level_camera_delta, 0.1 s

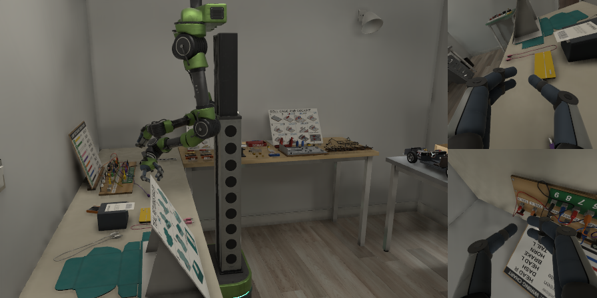R -530 502 2194, -64 67 38, 12 57 -81, 15, tips 0 -17 145, 12 16 147, -12 15 146. L -336 550 1640, 37 35 -86, -89 40 -22, 19, tips 0 19 145, 12 -17 146, -12 -17 146. Base. Camera 672, 0 24 97, 100 1 0

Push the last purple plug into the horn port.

R501500501500500500499t500500500i500501500m500500500 L501499501500500500501t500500500i500499500m500500500 B491501454
